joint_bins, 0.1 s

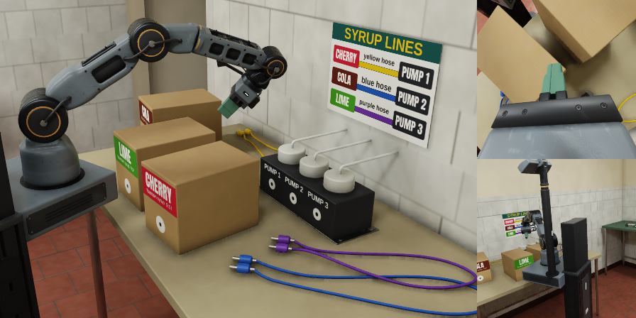R joints 36 51 58 14 111 20, 473 -242 294, -38 56 -74, 83 56 0, 0. Torso joints 579. Base. Camera -659 -1114 751, 74 54 -39, 59 -81 0

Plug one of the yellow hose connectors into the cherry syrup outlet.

123 139 114 118 125 113 0 128 128 128 128
